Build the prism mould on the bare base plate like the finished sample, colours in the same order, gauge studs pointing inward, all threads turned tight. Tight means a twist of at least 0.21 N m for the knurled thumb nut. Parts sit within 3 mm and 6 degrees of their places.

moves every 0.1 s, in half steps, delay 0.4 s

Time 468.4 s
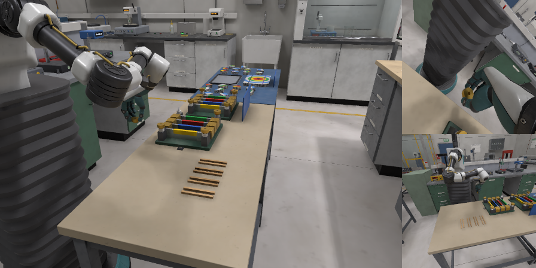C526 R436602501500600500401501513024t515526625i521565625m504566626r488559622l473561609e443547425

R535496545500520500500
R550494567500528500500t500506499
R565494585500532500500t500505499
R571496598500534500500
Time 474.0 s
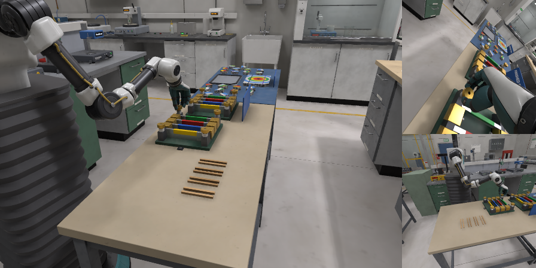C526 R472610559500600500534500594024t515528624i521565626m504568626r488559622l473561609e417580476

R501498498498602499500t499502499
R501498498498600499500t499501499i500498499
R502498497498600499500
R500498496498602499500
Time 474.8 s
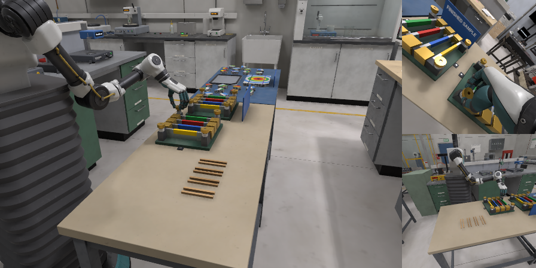C526 R473610559500600501598500480025t515527624i521565625m504567626r488559622l473561609e399579500

R499496494500584500500t500509498i500495499m500495499
R498496496500554500500t499508498
R496494495500524500500t499507498i500496499
R495496497t500506498i499497499m500496498
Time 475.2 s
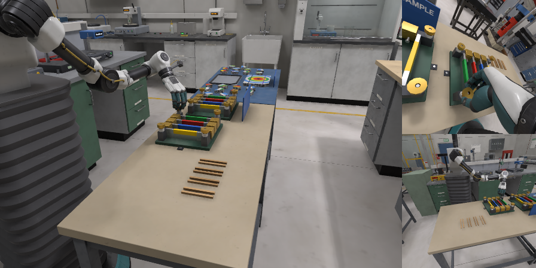C526 R474611559500600500563500422023t515528624i521565625m504567626r488559622l473561609e405567515

Rt500505499i499498500m500497499
hold
Rt499503500i500499500m500499500
R496496500500500500500t500501500m500499500
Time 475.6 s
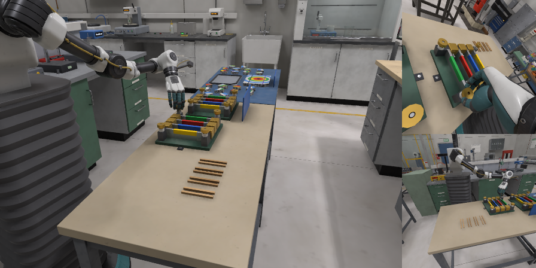C526 R474610559500600500535500406024t515527624i521564625m504566626r488559622l473561609e412555522

R494498499500482500500t500498500i500502500m500502500r500502500l500502500
R491502499500452500500t500496500i500504500m500504500r500505500l500505500
R488504497500424500500t499495499i500507499m500505499r500509500l500512500
R492500497500408500500t499497499i500506499r500510500l500510500
R497498498501404498500t500499500r500508500l500507500
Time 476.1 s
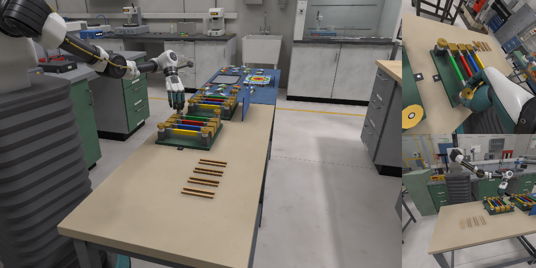C526 R474610559500600500535500406025t516526625i521565626m504567626r488559622l473561609e412555522

R498498499501400498500t500501500i500501500
R497498498500400500500i500499500
R498496499498400499500t500501500
R498496499498400499500
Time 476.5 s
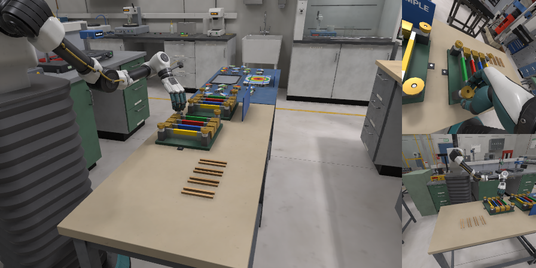C526 R473611558500600500572500431035t515521624i521571625m504571625r488568622l473572609e404569513

R497496498500400500500
R498496496500400500500
R498496499500398500500
R498498499500396500500
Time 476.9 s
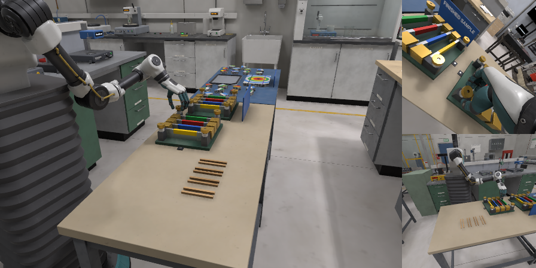C526 R473611558500600500600500494035t515522624i521572625m504572625r488572622l473574609e398580499

R498496499502396501500
R498498499501400503500
R498496499499402502500
R498498499499406502500
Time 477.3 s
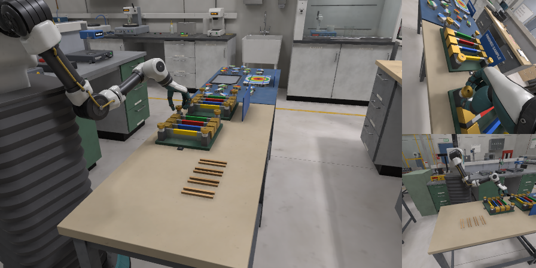C526 R473611558501600499580500560035t515522624i521572625m504572625r488572622l473574609e403584485

R498496499499408502500
R498496499499410502500
R500496500501410503500
R500496500501412503500
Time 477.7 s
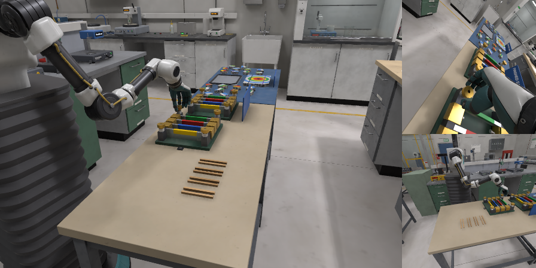C526 R473611558501600499521500598035t515522624i521572625m504572625r488572622l473574609e418580476

R498496499499410502500
R496494500500424500500
R496494500500456500500
hold
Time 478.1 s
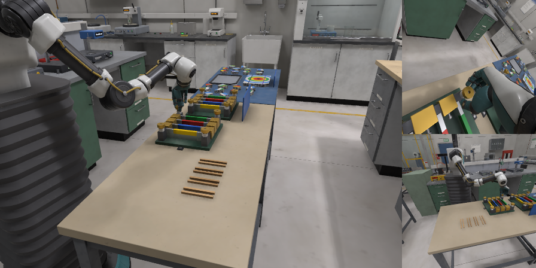C526 R473612558501600500458501591035t515522624i521572625m504572625r488572622l473574609e429571482

hold
hold
hold
hold
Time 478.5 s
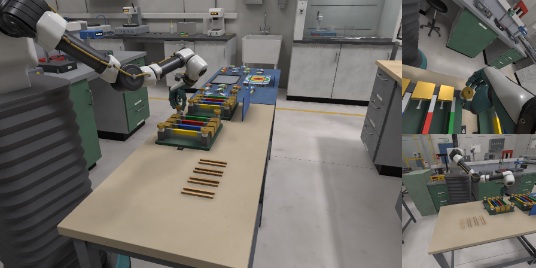C526 R473611558500600500420500559035t515522624i521572625m504572625r488572622l473574609e434561496

R500498500
hold
R498496499
hold
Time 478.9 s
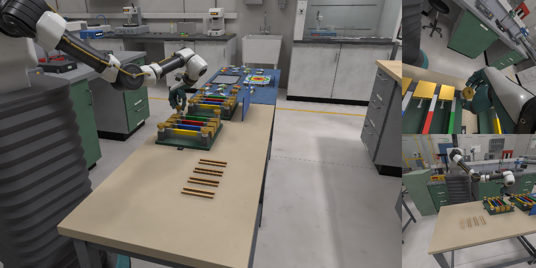C526 R473611558500600500419500559035t515522624i521572625m504572625r488572622l473574609e434561497

hold
Rt500503500i500498500m500497500r500496500l500497500
Rt500504500i500496500m500496500r500494500l500496500
R496496500500502500500t500504500m500496500r500494500l500496500
Rt500504500i500499500m500496500l500496500
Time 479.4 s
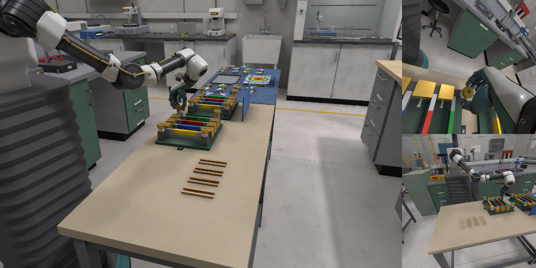C526 R473612558500600500419500559035t515522624i521572625m504572625r488572622l473574609e434560497

Rt500499500m501500500r500497500l500496500
Rt501513497i500493499m500497499
Rt502524492i499487497m500494498
R497496498501504498500t502520494i499490497m500495498
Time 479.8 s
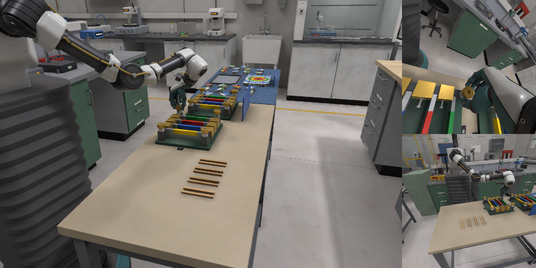C526 R473612558500600500420500560028t515526624i521569625m504568625r488566622l472570609e434560497

R497496498501532498500t502520493i499488496m501495498
R496496500500564500500t502518494i500489497
R494496499500582500500t502516495i500490497
R496496500500588500500t502517494i500489497
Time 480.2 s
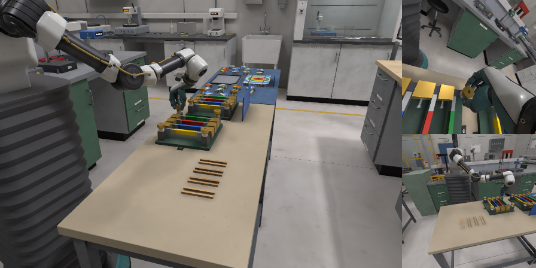C526 R473612558500600500420500560024t515529624i521568625m504567625r488564622l472567610e434561497

R496496500501590498500t503519494i499488497m500494498
R496496500501592498500t504521493i499487497m500493498
R496496500501592498500t504522492i499486496
R497496501500594500500t504523492i499484495m500491497r500498500l500497500
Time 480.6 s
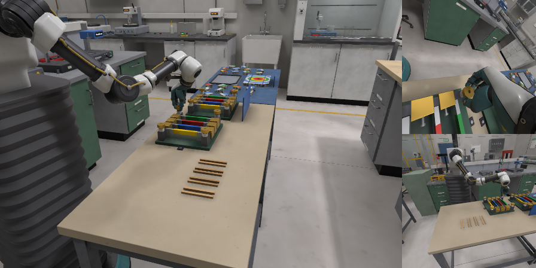C526 R473612558500600499453501588023t514529623i521568625m504568625r488564622l472567610e431569486

R497496501500596500500t504521493i499484496
R497496501500598500500
R497496501500602500500t504519494i499486496m501493498
R498498499498604499500t503518494i498487496
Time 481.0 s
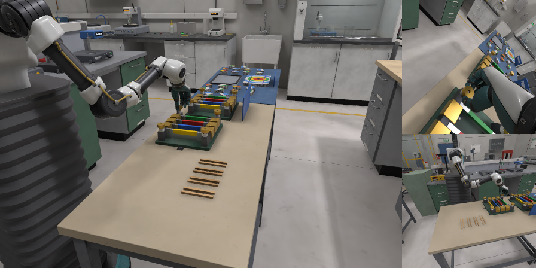C526 R473612558500600500516500599023t514530623i522568625m504568625r488564622l472567610e421578476

R498498499498604499500t503516495i498489497m500494498
R498498499498602499500t502515496m500495499
R498498499498600499500t501514496
R498496499498600499500t501513496
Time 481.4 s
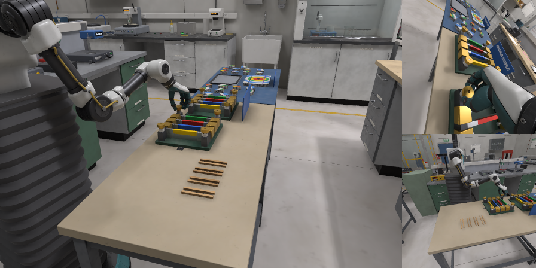C526 R473612558499600501575500566023t515530624i522568625m504566625r488562622l472564609e407584481

R498496499498602499500i500490498m500496499
R498498499500602500500t501513497
R498496499500602500500
R499496497500598500500m501497499
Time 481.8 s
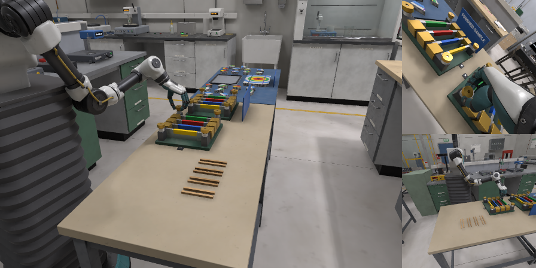C526 R473612559500600500600500500023t516529624i521568625m504566625r488562622l472564609e398582495

R499498497500594500500t500513497i499491498
R499498497500586500500t500511497i499493498m501498499
R498496496500556500500t501510497i499494498
R496496495500524500500t502509497m500498499
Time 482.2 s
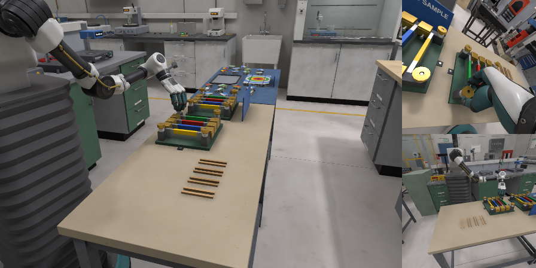C526 R473612559500600500576500435023t516528624i522568626m504565625r488562622l472564609e402572510

hold
R497496498500500500500t503514496i499493498
Rt503520495i499491498m500497499
Rt503522494i499490497m500496499
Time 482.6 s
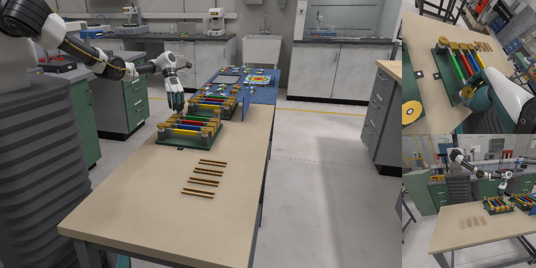C526 R473612559500600500536500407024t514527624i521567625m504566625r488562622l472564609e411557521

Ri499489497
Rt501511497i500494498m500498499
R498498496500500500500t500501500i500499500m500500499
R498498496500484500500t500497500i500502500m500502500r500502500l500502500
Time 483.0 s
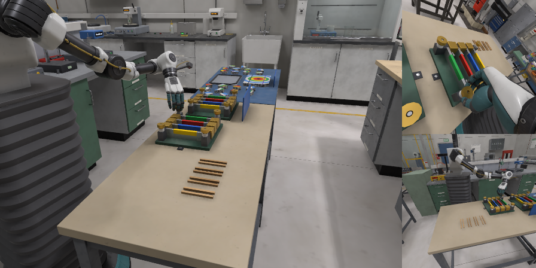C526 R473612559500600500535500406023t515528624i521567625m504565625r488562622l472564609e412556522

R497498498500450500500t500496500i500504500m500504500r500505500l500505500
R496498500500420500500m500504500
R496498500501406498500i500501500
R497496498501402498500t500499500i500501500m500502500r500507500l500507500
R497498498500402500500t500499500m500502501r500506500l500506500
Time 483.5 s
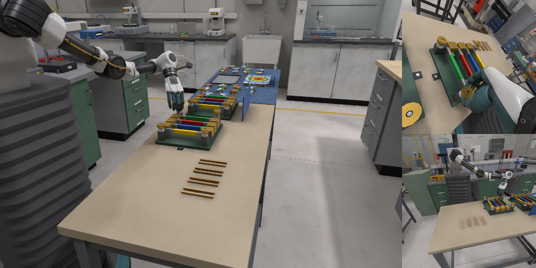C526 R473612558500600500538500407026t515526625i521568625m504566624r488562622l472564610e411557521

R497496498500398500500
R498498499500398500500
R497496498501398498500
R497496498500398500500
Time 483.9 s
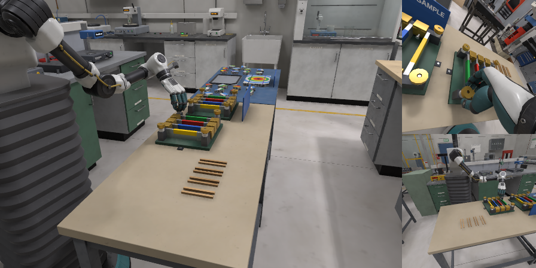C526 R473612558500600500584500445032t515523624i521571625m504570624r488568622l472570610e402572509

R497496498500398500500
R498498499500396500500
R498498499500398500500
R498496499500398500500
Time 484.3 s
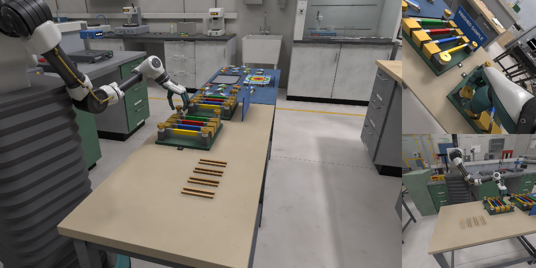C526 R473612558500600500599500514034t515523624i521571625m504571625r488572622l472574610e398582494

R498496499500400500500
R498498499499402502500
R498498499499406502500
R498496499501408503500
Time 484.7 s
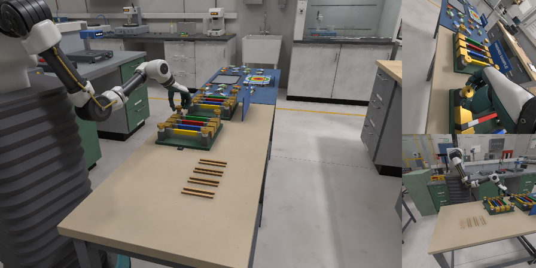C526 R473612558501600500566500575034t515523624i521572625m504571625r488572622l472574610e407584481

R500496500501408503500
R500496500499410502500
R498496499499410502500
R497496501499412502500
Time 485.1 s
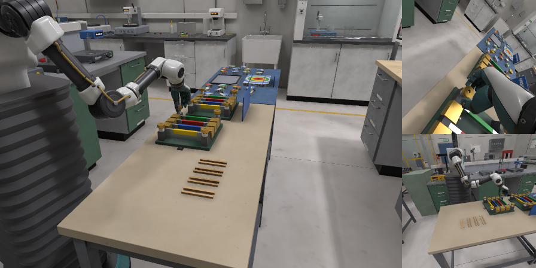C526 R473612558501600499503500600034t515523624i521572625m504571625r488572622l472574610e422578476

R497494501500428500500
R496494500500460500500
hold
R498496496
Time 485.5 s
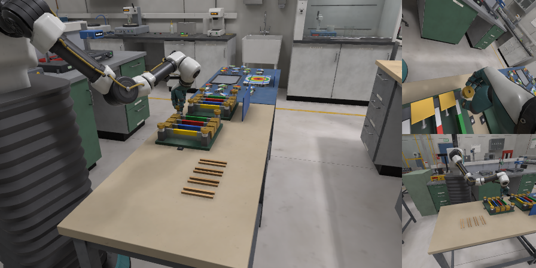C526 R473612558501600500443501582034t515523624i521572625m504571625r488573622l472574610e431568486

hold
Rt500505500i500496500m500495500r500494500l500496500
hold
R497496501500502500500t500505500i500496500m500495500r500494500l500495500
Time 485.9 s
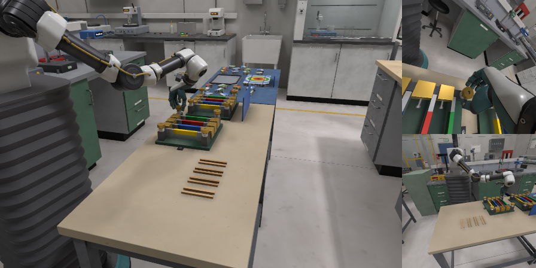C526 R473612558500600500419500559034t515523624i521572625m504571625r488573622l472574610e434561497

Rt499500500m500499500r500496499l500495500
Rt501511497i499495499m500497499r500496500l500495500
Rt502524492i499490497m500494497
Rt503529490i499487496m500492497r500499500
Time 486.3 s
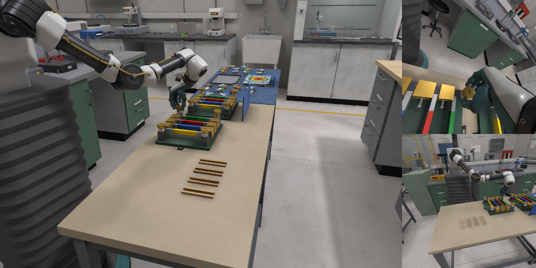C526 R473612558500600500419500559028t515526624i521569625m504568626r488568622l472571610e434561497

Rt502523492i500489496
R496494500500504500500t501517495i500490498m501493498r500499500l500499500
R496496500501530498500t500518495
R496496500501560498500t500516495i499491498
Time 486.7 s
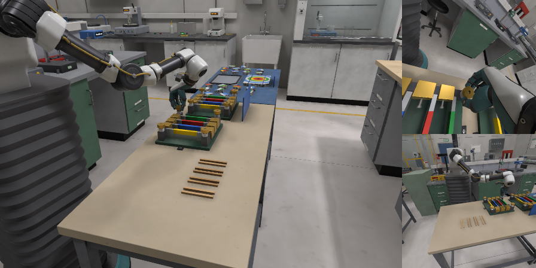C526 R473612558500600500420500560024t516528624i521567625m504567625r488563622l472566610e434561496

R497496498500580500500t500512497i499493498m500494498
R498496499500588500500i499494498
R497496501500592500500t501508498i500496499m500495498
R497496501501592498500t501509498i500495499
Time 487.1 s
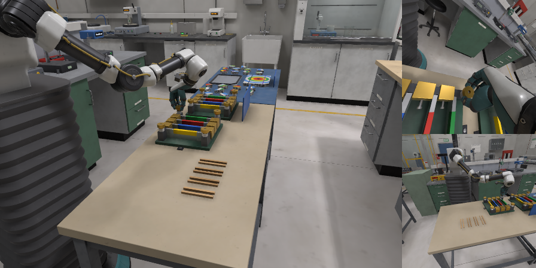C526 R473612558500600500424500565023t516529624i522567625m504567625r488562622l472565610e433563494

R498496499501592498500t500507498i500495499
R498496499500594500500
R498498499500596500500
R498498499498600499500t500509498
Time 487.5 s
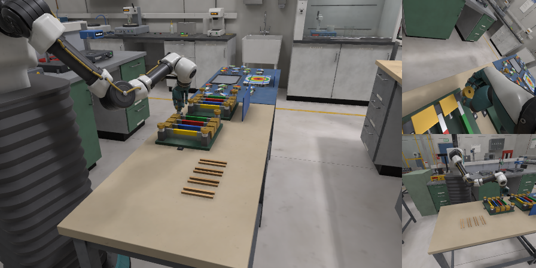C526 R473612558500600500474500597024t515528624i521567625m504567626r488562622l472564610e427574479

R498496499499602497500t500510498i499494499
R499496497498602499500
R499496497498604499500i499494498
R499498497498602499500
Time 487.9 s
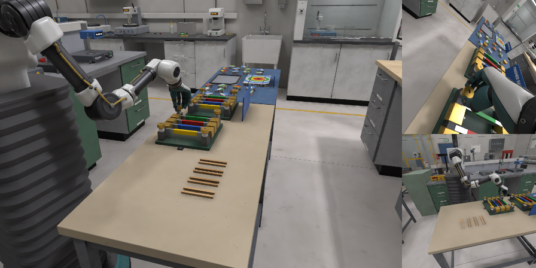C526 R473612558499600500538500592024t515528624i522567625m504567625r488562622l472564610e415582477

R499498497498600499500
R499496497498600499500t500509498
R500496496498602499500t500511497i499493499
R499496494498602499500t500514496i499492498m500494498
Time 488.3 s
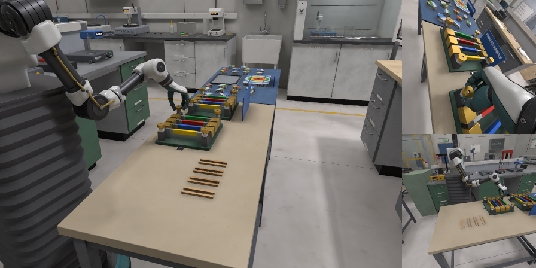C526 R473612559499600500590501544024t516529624i522568625m504567625r488562622l472564610e401584488

R499496494498600499500
R499496494498600499500
R499496494500596500500i499493498
R499496494499590502500t499513496m501495499
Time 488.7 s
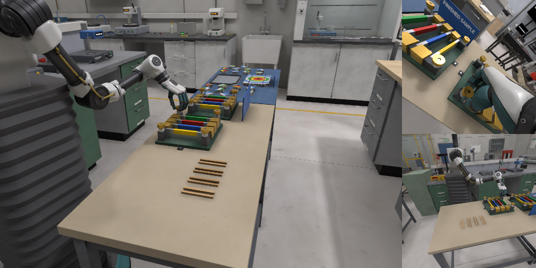C526 R473612559500600501597501476024t516528624i522567625m504567625r488562622l472564610e399578502

R497496493499562502500
R496496495499528502500
Ri499494499m500496499
hold
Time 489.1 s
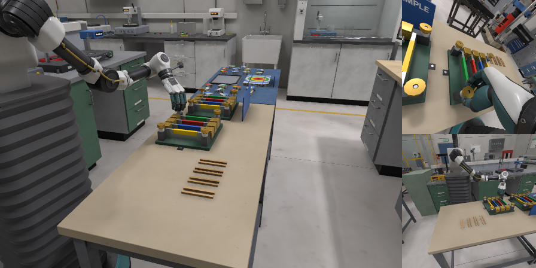C526 R473612559501600501560500420023t516528624i522567625m504566625r488562622l472564610e407565516

hold
Rt500509498i500497499m500497499
R496496495499494502500t500501500i500499500m500499500
R496496495499464502500t500498500i500502500m500502500r500502500l500502500
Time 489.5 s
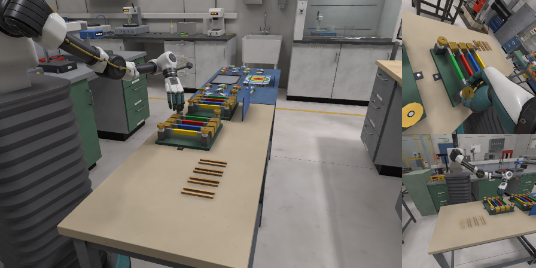C526 R473612559501600500535500406024t515527624i521566625m504566626r488562622l472564610e412556522

R495498497502430501500t500497500i500504500m500504500r500504500l500504500
R493498496502408501500t499497500i500504500m500505500r500505500l500505500
R496498495500402500500i500503500
R498498499500400500500i500501500r500507500l500507500
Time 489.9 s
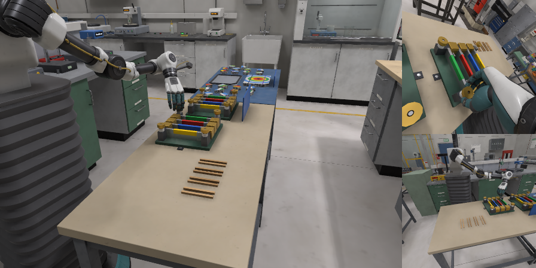C526 R473612559501600499538499407026t516526625i522567625m504566626r488562622l472564610e411556522

R497498501500400500500l500505500
R498498499500400500500
R498498496498400499500r500501500
R497496498500400500500
